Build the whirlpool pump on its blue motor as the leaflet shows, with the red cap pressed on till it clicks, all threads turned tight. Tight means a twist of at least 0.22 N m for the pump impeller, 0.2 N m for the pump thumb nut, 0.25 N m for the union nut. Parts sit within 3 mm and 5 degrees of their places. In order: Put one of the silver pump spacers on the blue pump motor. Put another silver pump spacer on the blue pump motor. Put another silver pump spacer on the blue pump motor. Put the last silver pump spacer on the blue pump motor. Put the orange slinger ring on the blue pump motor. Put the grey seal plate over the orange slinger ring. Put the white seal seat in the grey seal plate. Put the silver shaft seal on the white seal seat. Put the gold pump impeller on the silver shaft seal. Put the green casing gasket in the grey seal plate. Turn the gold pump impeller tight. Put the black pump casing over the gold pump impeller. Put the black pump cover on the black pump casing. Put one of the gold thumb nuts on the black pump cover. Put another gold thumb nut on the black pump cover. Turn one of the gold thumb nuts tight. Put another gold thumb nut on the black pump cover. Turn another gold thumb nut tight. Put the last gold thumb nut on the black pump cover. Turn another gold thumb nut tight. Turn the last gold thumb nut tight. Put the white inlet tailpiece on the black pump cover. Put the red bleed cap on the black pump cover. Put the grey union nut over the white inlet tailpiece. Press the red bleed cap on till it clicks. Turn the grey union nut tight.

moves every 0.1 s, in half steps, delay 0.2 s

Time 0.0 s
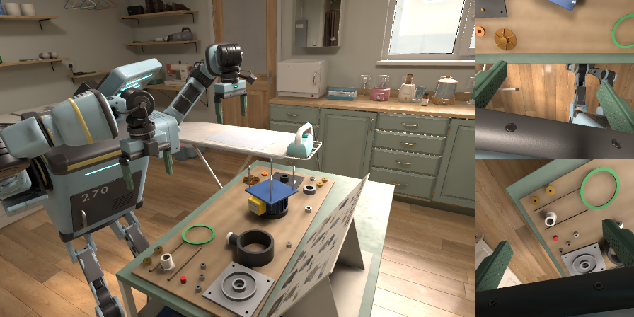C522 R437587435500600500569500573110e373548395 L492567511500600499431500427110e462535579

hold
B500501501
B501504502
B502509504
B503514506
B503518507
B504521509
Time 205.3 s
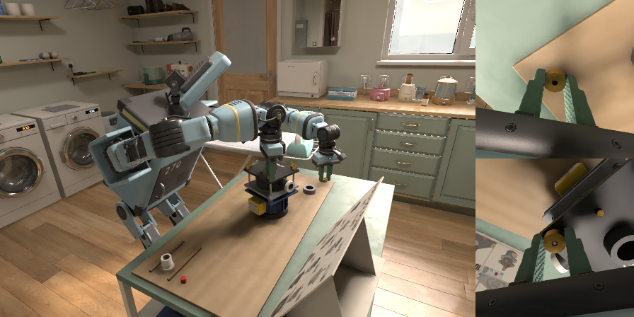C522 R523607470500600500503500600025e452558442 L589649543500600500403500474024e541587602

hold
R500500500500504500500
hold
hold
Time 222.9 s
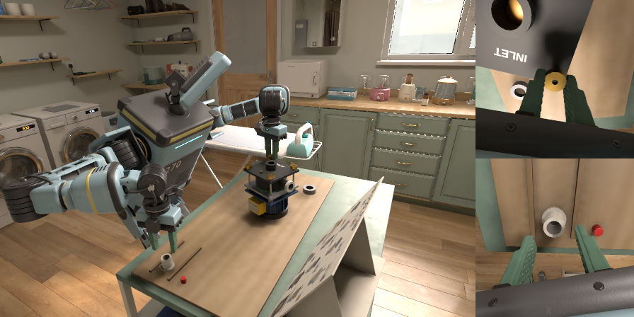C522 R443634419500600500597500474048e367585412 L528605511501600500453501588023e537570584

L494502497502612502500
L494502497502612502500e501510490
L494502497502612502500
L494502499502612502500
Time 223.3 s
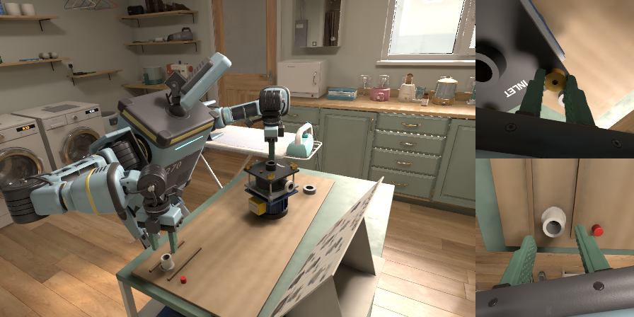C522 R443634419500600500597500474048e367586412 L528605510501600500534500594023e537573583

L494502499502612502500e501514492
L494502499502612502500
L496502498502604502500
L496502500502566502500
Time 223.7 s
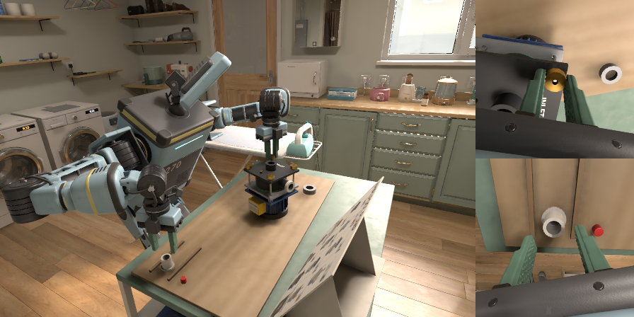C522 R443635419500600500597500474048e367586412 L528605510501600499593500537023e538576582

R500500500
hold
hold
L496502500502454502511e497476506
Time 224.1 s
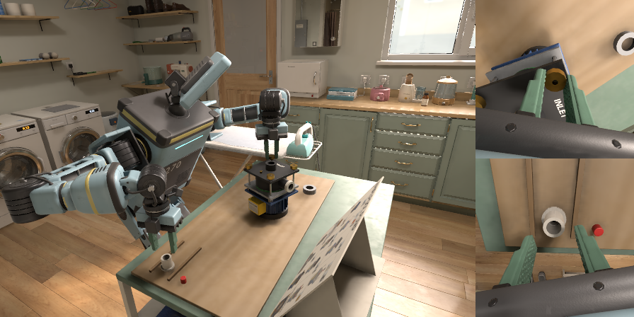C522 R443634419500600500597500475048e367586412 L528605510501600499600499509023e538577582

L496502500500408500500
L500500500500390500500
L500500500500390500500e498488502
L500498500500390500500
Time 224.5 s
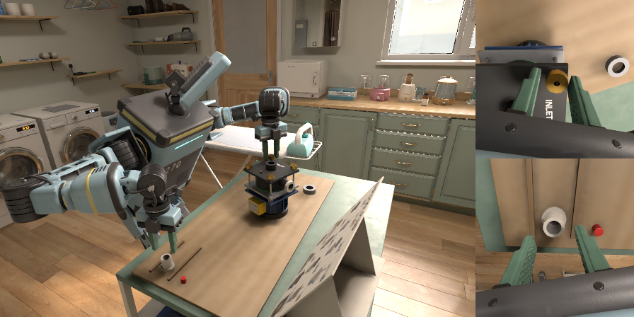C522 R443634419500600500597500475048e367585412 L527606510500600500580500560034e537574583

L500498500500390498500e497482506
L500502500500388498500
L500498500498390500500e497484506
L500498500498390500500
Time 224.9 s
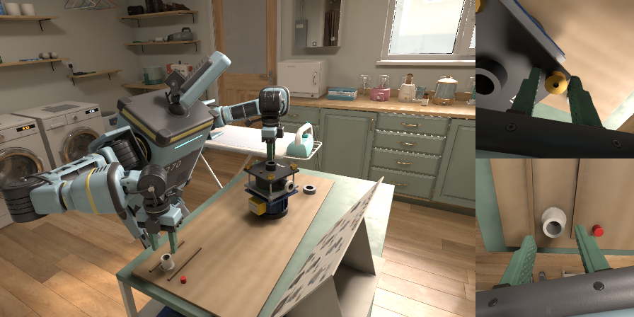C522 R443635419500600500597500475048e367585412 L527606510500600500508500600034e537571584

L500500500500390500500e496484504
L500500500500390498500
L500500500500388498500e494480505
L500500500500390500500
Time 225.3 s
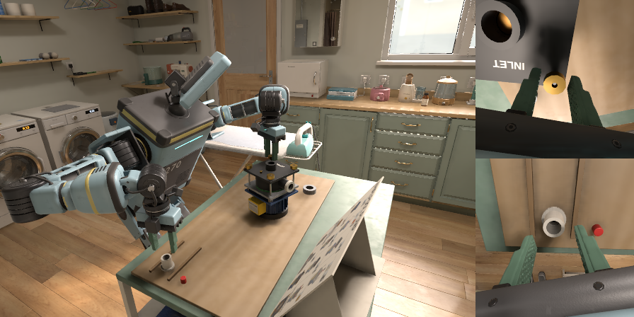C522 R443634419500600500597500474048e367585412 L527606510500600500431500573034e536567585

L502498500500390500500e494482505
L500500500500390500500
L500500500500390498500e492478505
L500502500500390498500
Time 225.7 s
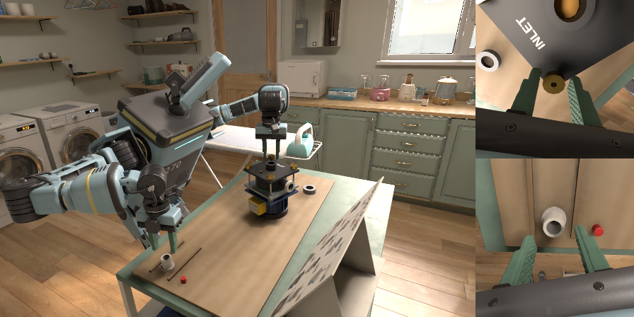C522 R443634419500600500597500475048e367585412 L527606510500600500400500497034e535563585

L500500500498388498500
L500500500498390500500e492480505
L500500500498390500500
L500498500500390498500e488474503
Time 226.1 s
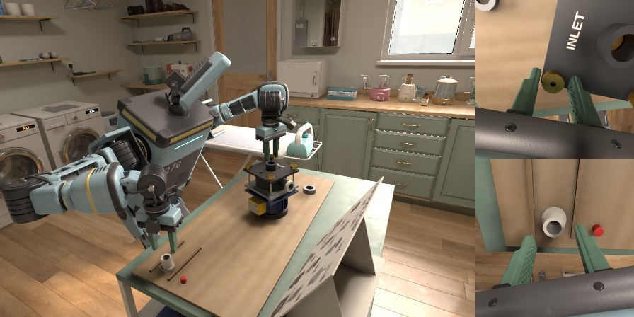C522 R443635419500600500597500475048e367585412 L527606510500600500436500423034e533559586

L500500500500390500500
L500500500498390500500e488474503
L500500500500398498477
L500498500500436498500
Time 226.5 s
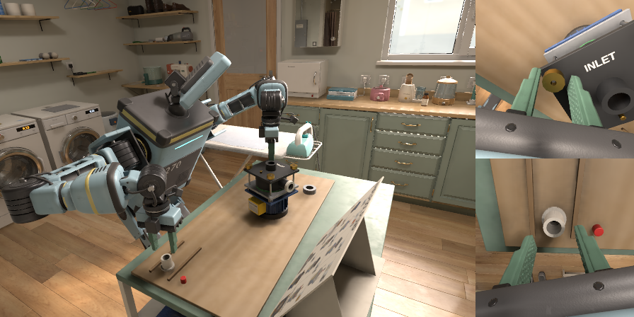C522 R443634419500600500597500475048e367585412 L527606510500600500515500401034e531553587

L500500500500488500500
L502500500500546502500
L502500500500592502500
L502500498500610500500e510522499
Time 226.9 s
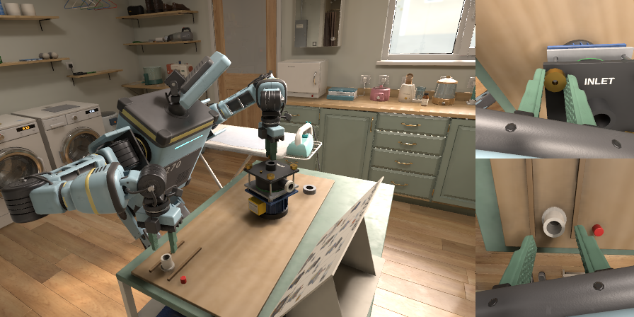C522 R443634419500600500597500475048e367585412 L527606510500600501527501404024e530553587

L502500498500614500500
L502500498500616502500e510522497
L502500496500616502500
L500500496500614500500
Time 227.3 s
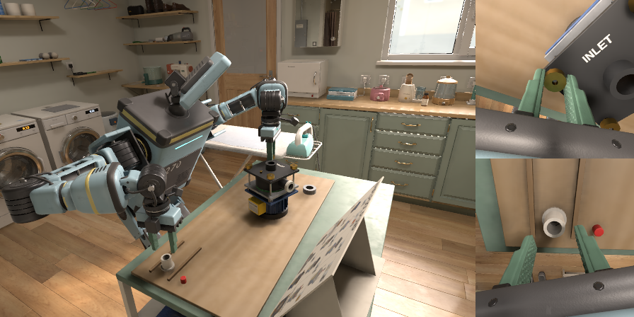C522 R443634419500600500597500475048e367586412 L527606511500600500446500416024e533558587

L500500496500614500500e508520495
L500500496500616502500
L499500494500616502500e506518495
L497500494500616502500
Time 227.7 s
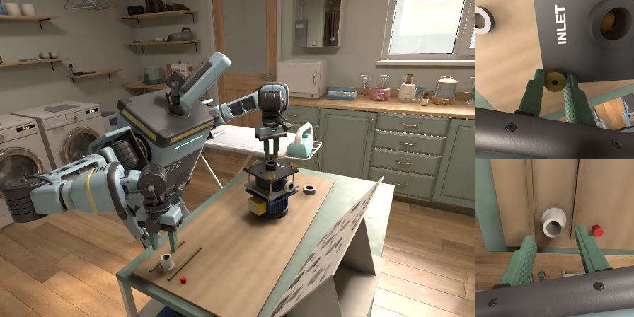C522 R443634419500600500597500475048e367585412 L527606511500600501401500486024e535563586

L498500496500616500500e506520495
L498500498498616502500
L498502498500614502500e504514496
L498502498500614502500
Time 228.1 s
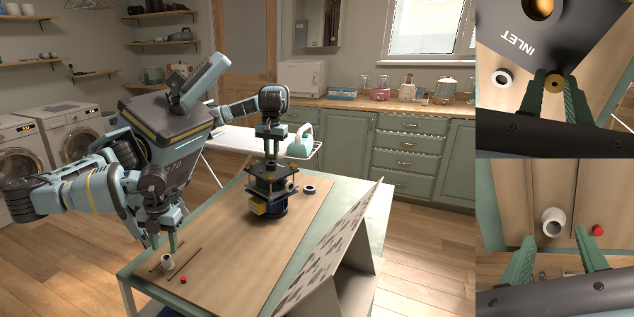C522 R443634419500600500597500474048e367586412 L527606510500600500426500567023e536567585

L498502498500616502500
L498502498500616502500e503516494
L498502498502614502500
L498502498502616502500
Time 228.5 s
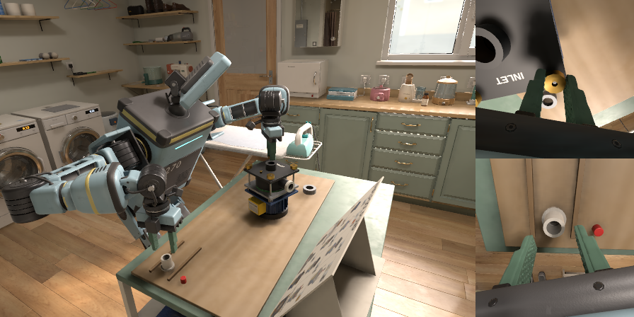C522 R443634419500600500597500475048e367586412 L527606510501600500502500600023e537570584

L498502496502616502500e501512492
L498502496502616502500
L498502496500614502500
L498502496500614502500e502512496
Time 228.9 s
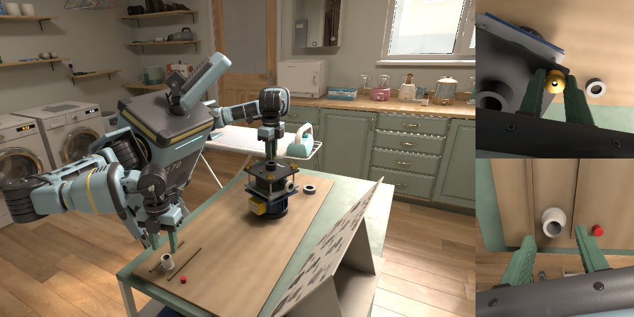C522 R443634419500600500597500475048e367586412 L527606510500600500578500563023e537573583

L498502496500608502500
L498502496500568502500
L498502496500524502500
L498502496500506500500
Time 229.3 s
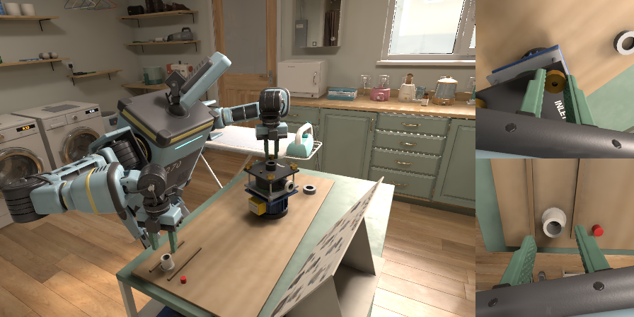C522 R443634419500600500597500475048e367586412 L527606511500600500600500498023e538576582

hold
L498502496500494500511e498492498
L498502496500450500500e496480504
L498500498500406500500
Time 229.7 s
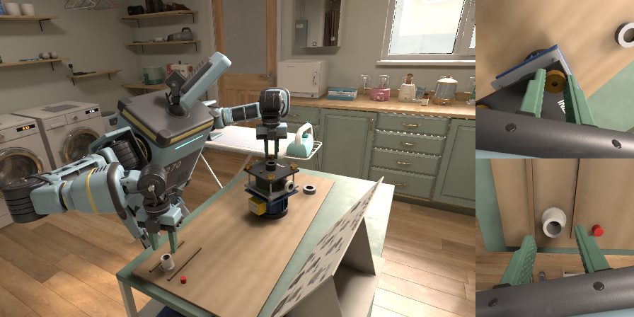C522 R443635419500600500597500475048e367586412 L527606510500600500600500497031e537575582

L500498500498386498500
L500502502500382500500e499488506
L500498502500382500500
L500498500500382498500e497482506
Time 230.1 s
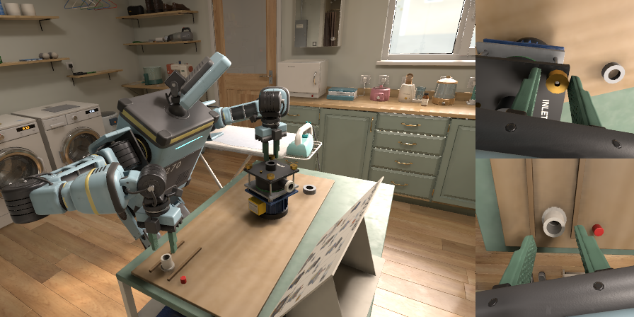C522 R443634419500600500597500474048e367586412 L527606510500600500572500570034e537572583

L500502500500382498500
L500500500498384498500e495478507
L500500500500384500500
L500498500500382500500
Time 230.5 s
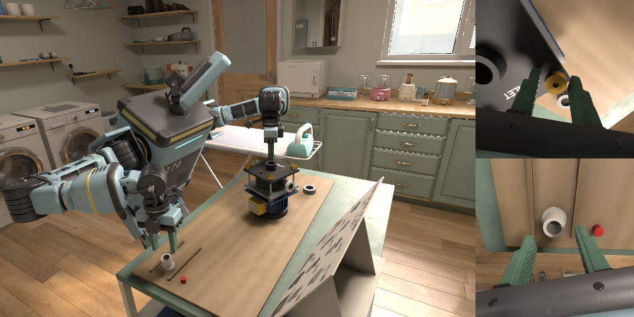C522 R443635419500600500597500475048e367585412 L527606510500600500490500600034e536568585

L500500500500382498500e494480505
L502500500500382498500
L500498500498382498500e492476505
L500500500498382500500
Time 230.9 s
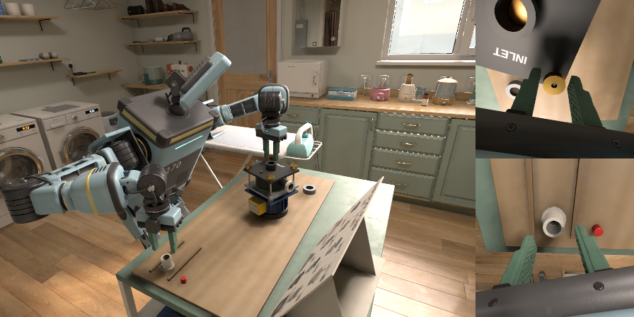C522 R443634419500600500597500475048e367585412 L527606510500600500416500554034e535564585

L500500500500382500500
L500502500500382500500e492480503
L500500500500382498500
L500498500500382498500e488472503
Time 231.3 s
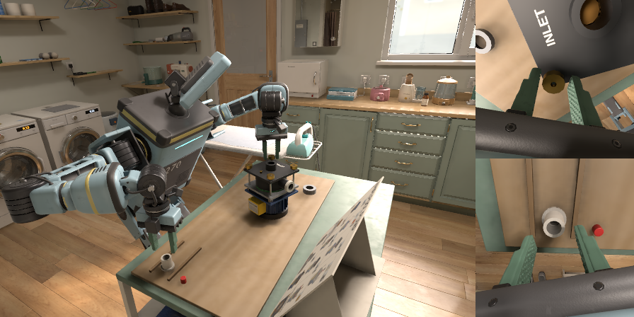C522 R443635419500600500597500474048e367586412 L527606510500600500405500468034e533559586

L500498500498382498500
L500500500498382500500e488474503
L500502500500382500500
L500500500500382498500
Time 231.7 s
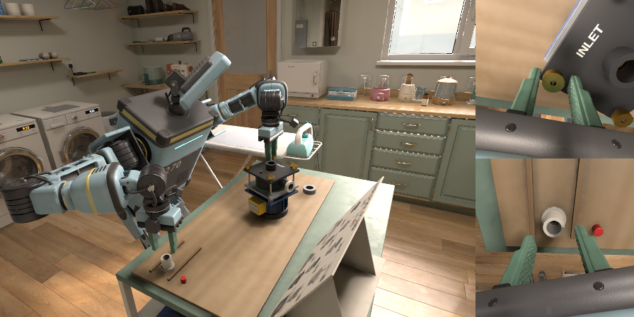C522 R443634419500600500597500474048e367585412 L527606510500600500466500406034e531554587

L500500500498382498500e484472502
L500498500498384498500
L500498500500384500500e482472500
L500500500500390500477
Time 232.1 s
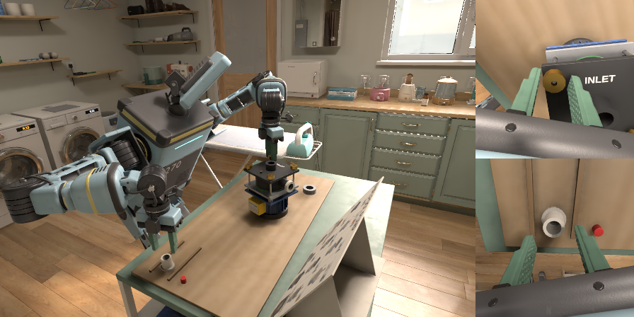C522 R443635419500600500597500475048e367585412 L527606510500600500553500415034e528548587

L500500500500432498500
L500500500500486500500
L500500500500548500500
L500500500500596500500e526540503
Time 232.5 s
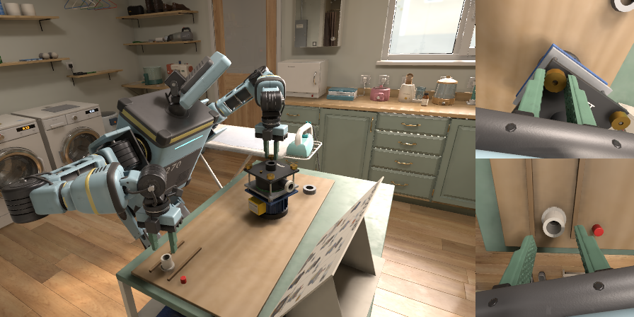C522 R443634419500600500597500475048e367585412 L527606510500600501587500451025e525545586

L500500500500614502500
L500500500500618502500e518532500
L500500500500618502500
L500500498500618502500
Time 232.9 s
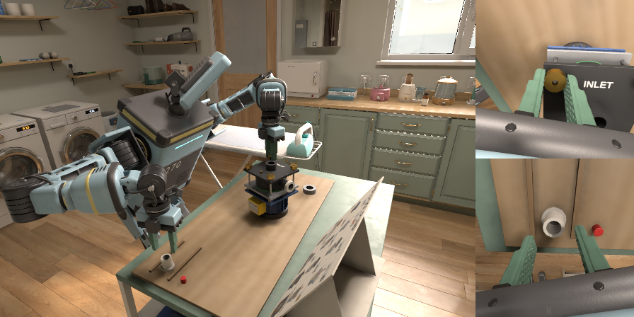C522 R443634419500600500597500475048e367585412 L527606510500600500525500403024e530553587

L500500498502618502500e510522495
L500500498502616502500
L500502496500610500500e506514495
L500502496500606500500e502506498
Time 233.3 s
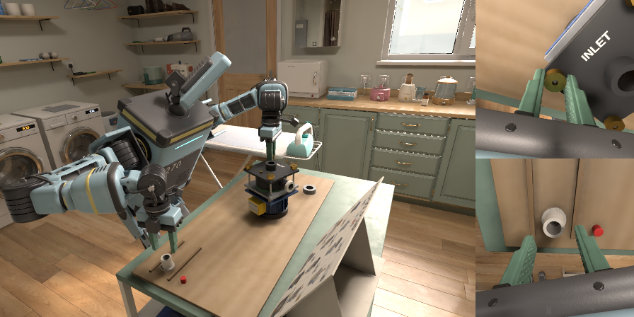C522 R443634419500600500597500475048e367585412 L527606511500600500440500420024e533558587

L500502496500608500500
L500502496500614502500
L500502496502616502500e505516493
L497502494500618502500
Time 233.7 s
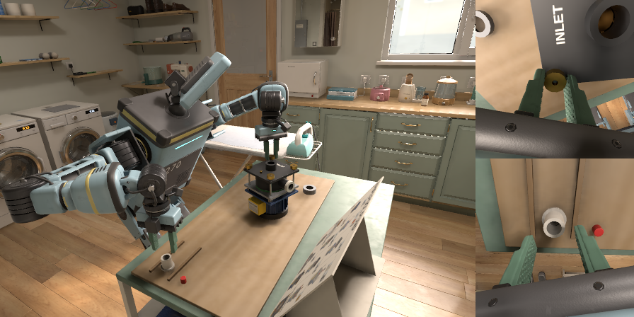C522 R443634419500600500597500475048e367586412 L527606511500600500400500490024e534562586

L497502494500618500500
L498502496500618502500e506518495
L498502498500618502500
L498502498500618502500
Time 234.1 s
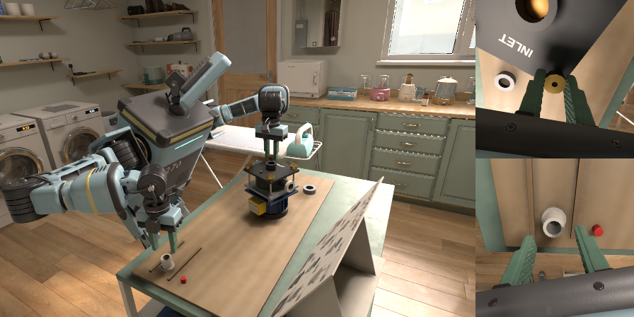C522 R443634419500600500597500474048e367585412 L527606510500600500430500572023e535566585

L498502498500618502500e504516496
L498502498502618502500
L498502498502618502500
L498502498502618502500e503516494
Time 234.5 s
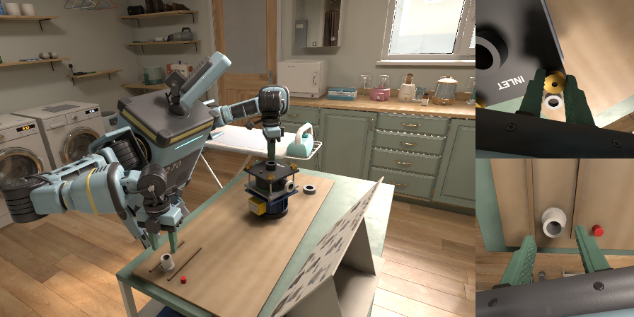C522 R443635419500600500597500475048e367586412 L527606510501600500513500599023e536569584

L498502496502618502500
L498502496502618502500e501512494
L498502496502618502500
L498502496502616502500
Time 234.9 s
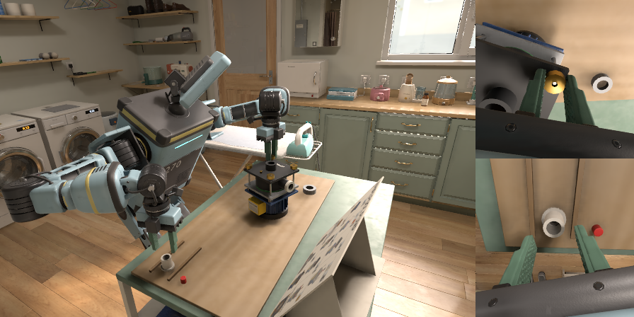C522 R443635419500600500597500475048e367585412 L527606511500600500585500552023e537573583

L498502496500582502500
L498502496500536502500
Le498492498
hold
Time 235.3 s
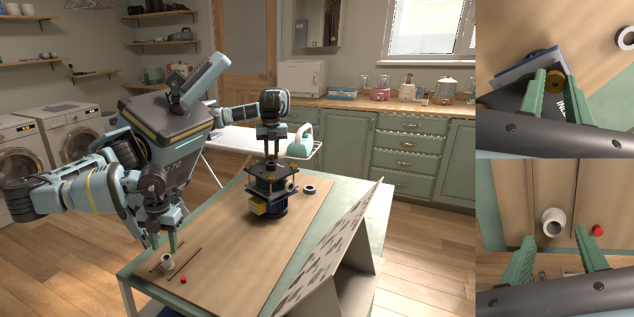C522 R443634419500600500597500475048e367585412 L527606511500600500600500495023e538576582

hold
L498502496498448500511e499486506
L498502496498398500500
L498500498500382500500e496482504
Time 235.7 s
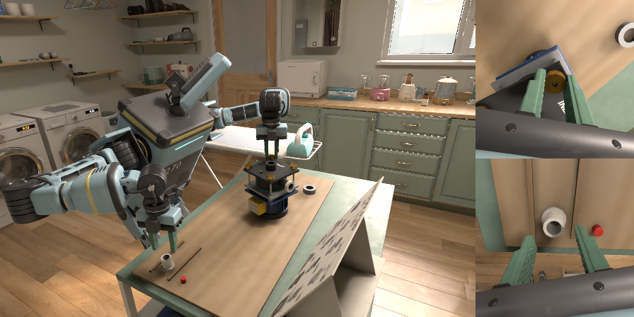C522 R443634419500600500597500474048e367586412 L527606510500600500599500510030e537573583

L500502500500382500500
L500498500500382498500e496482504
L500498500500382498500
L500500500498384500500e495478509
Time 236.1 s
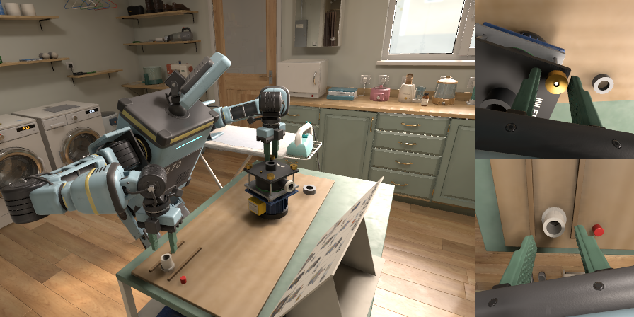C522 R443634419500600500597500474048e367585412 L527606510500600500554500584034e537570584

L500502500498382500500
L500498500500382498500
L500500500500382498500e494480503
L500502500500382500500
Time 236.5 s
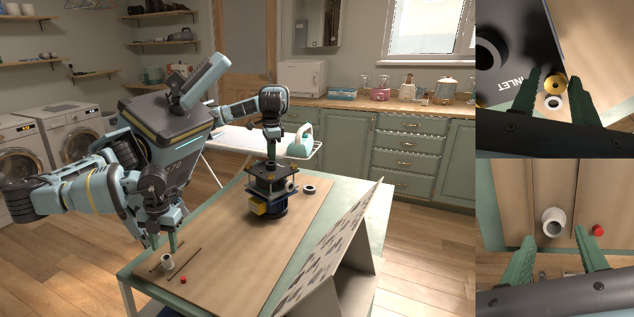C522 R443634419500600500597500475048e367586412 L527606510500600500468500595034e535566585

L500500500500382500500e492476505
L500500500500382500500
L500498500498382498500
L500500500498384498500e492480505
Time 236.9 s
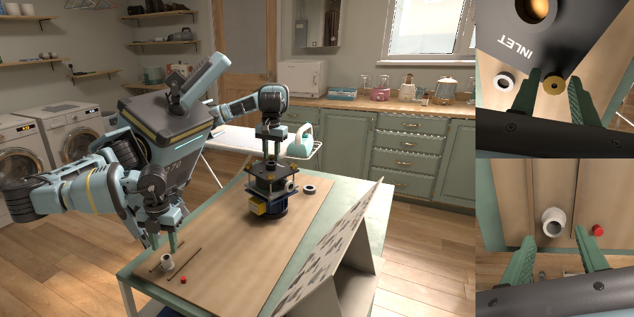C522 R443634419500600500597500474048e367585412 L527606510500600500406500534034e534561586

L500500500500382500500
L500500500500382500500e488474501
L500500500500382498500
L500498500500382498500e488476503
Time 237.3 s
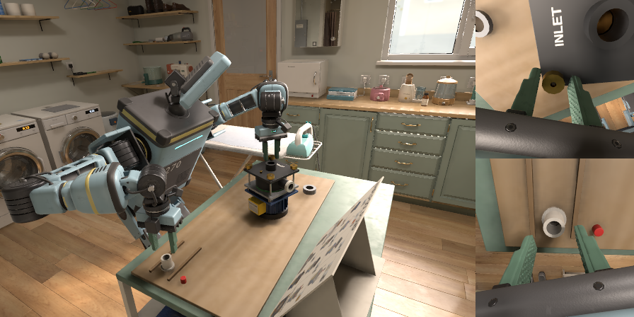C522 R443635419500600500597500475048e367585412 L527606510500600500415500447034e532556586

L500500500498382500500e486472503
L500500500498382500500
L500500500500384498500
L500500500500384498500e482470500
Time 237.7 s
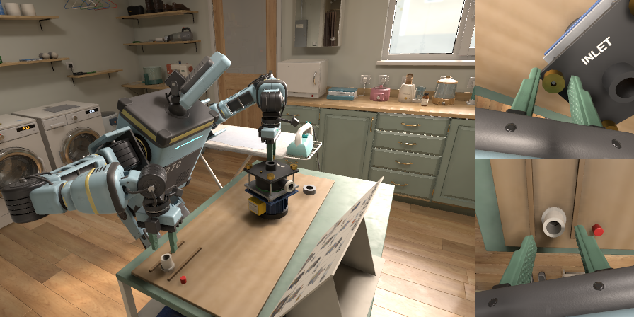C522 R443634419500600500597500475048e367585412 L527606510500600500489500401034e529551587

L500498500498382498500
L500498500498382498500e480470500
L500500500500390500477
L500500500500434500500
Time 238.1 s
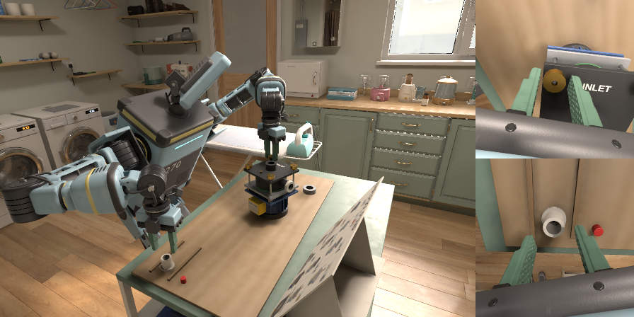C522 R443635419500600500597500475048e367585412 L527606510500600500571500429034e525544586

L500500500500486500500
L500500500500548500500
L500500500500596500500
L500500500500614502500
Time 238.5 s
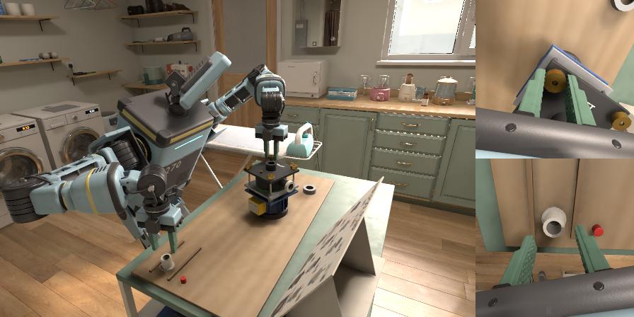C522 R443635419500600500597500475048e367585412 L527606510500600500579500439024e525544586

L500500500500616502500e520532502
L500500500500618502500
L500500498502618502500e514526499
L500502498502616502500
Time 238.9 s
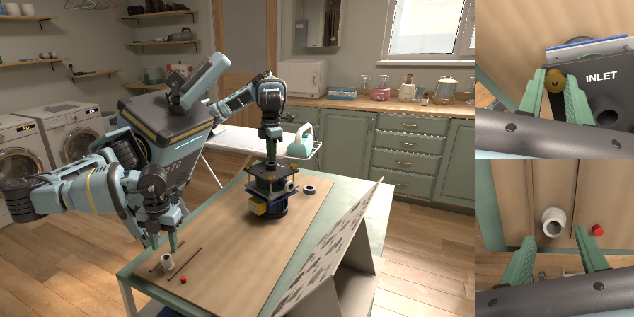C522 R443634419500600500597500475048e367585412 L527606510500600500503500400024e530551587

L500502498500616502500e510520497
L500502498500618502500
L500502498500618500500
L498502498500618502500e510522495
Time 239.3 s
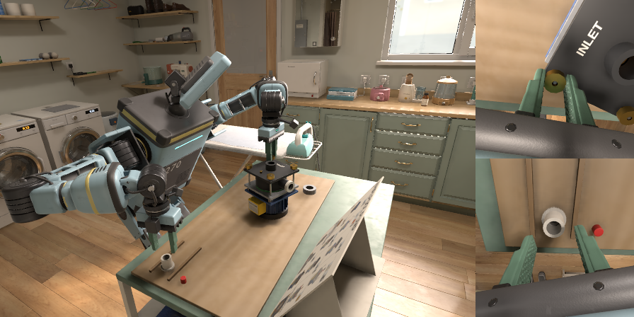C522 R443634419500600500597500475048e367585412 L527606510500600500425500434023e532556587

L498502496502618502500
L498502496500618502500
L498502496500618502500e506518495
L498502496500618502500
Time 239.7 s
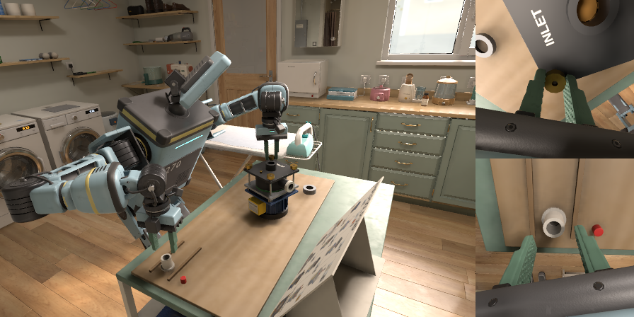C522 R443634419500600500597500475048e367585412 L527606510500600500402500518023e534562586

L498502496500616502500
L498502496500616502500e505518493
L496502496502618502500
L496502496502618502500
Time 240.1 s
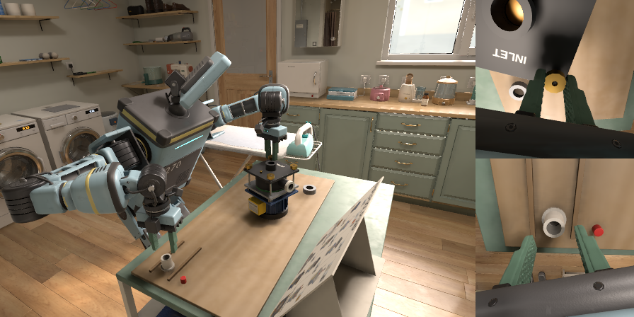C522 R443634419500600500597500475048e367585412 L528606510501600500452501588023e536566585

L496502496502618502500e503516494
L496502498502618502500
L496502498502618502500
L496502498502618502500e501512492
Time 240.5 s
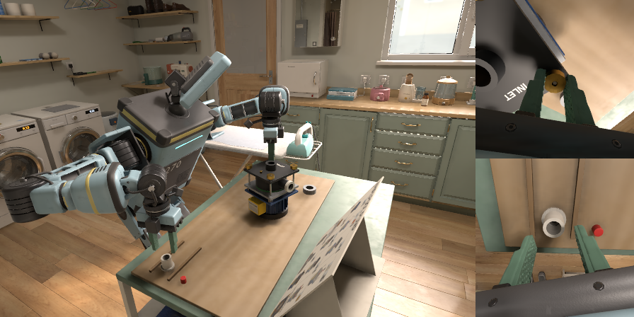C522 R443634419500600500597500474048e367585412 L528606510501600499539500592023e537570585

L496502498502618502500
L496502498502618502500
L496502498502610502500e501510492
L496502498502568502500
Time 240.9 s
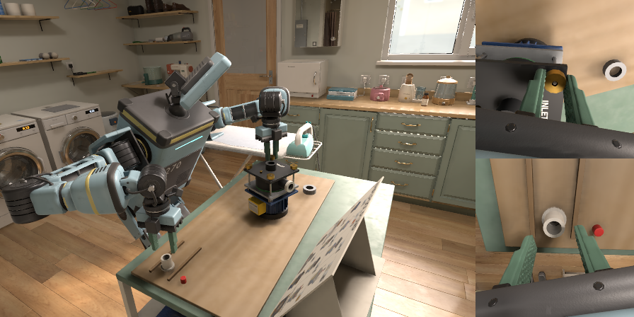C522 R443634419500600500597500475048e367586412 L527606510500600499596500528023e537574584

L498502498502524502500
hold
hold
L498502498500450500511e495472507
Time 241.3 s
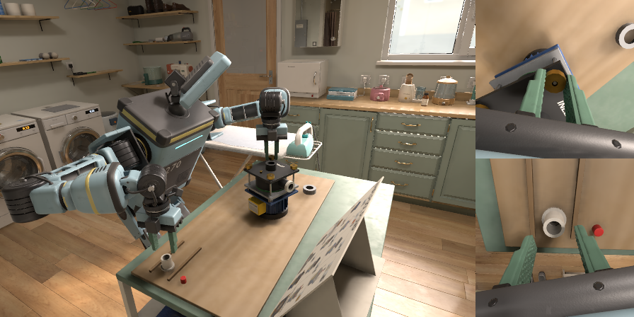C522 R443635419500600500597500474048e367585412 L527606510500600500600500497023e537574583

L498502498500402500500
L498498500500388500500
L500500500500390500500
L500500500500388498500
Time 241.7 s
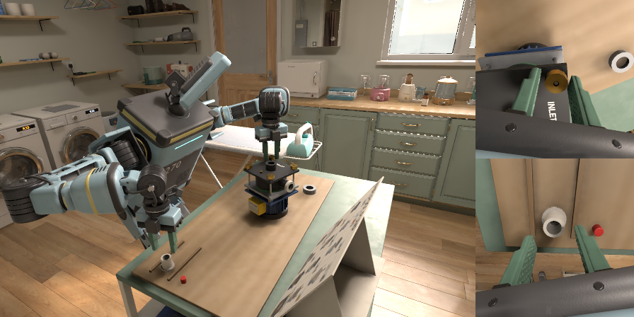C522 R443634419500600500597500474048e367585412 L527607510500600500585500552034e537570584

L500500500500384498500e496484504
L500500500500384498500
L500500500500382500500e495480507
L500500500498382500500
